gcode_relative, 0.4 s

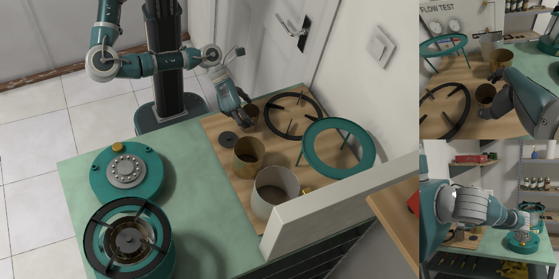R 515 86 94, 26 59 -76, 91 -41 -1, 76, tips 15 1 124, 24 92 125, 7 92 125, -10 40 66, -22 39 59. Base. Camera 1228 -383 1212, -50 23 -84, 38 92 3

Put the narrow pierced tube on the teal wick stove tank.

G91 G1 X-0.2 Y-0.1 Z-1.5 A0.0 B0.0 C0.0 S65.4
M100 (thumb) 0.0 7.2 0.0
M100 (index) 0.0 -6.2 0.0
M100 (middle) 0.0 -5.2 0.0
